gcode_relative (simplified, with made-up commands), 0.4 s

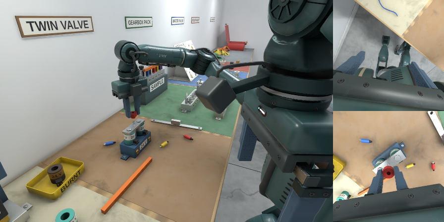R 511 -272 151, -1 -1 -100, -73 -68 1, 26. L 256 133 258, 0 0 -100, 0 -100 0, 110. Base. Camera 377 313 453, 2 -89 -45, -100 -3 0

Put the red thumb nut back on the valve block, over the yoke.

T1 G91 G1 X-0.2 Y0.4 Z-9.2 A0.1 B-0.5 C0.8 S16.8
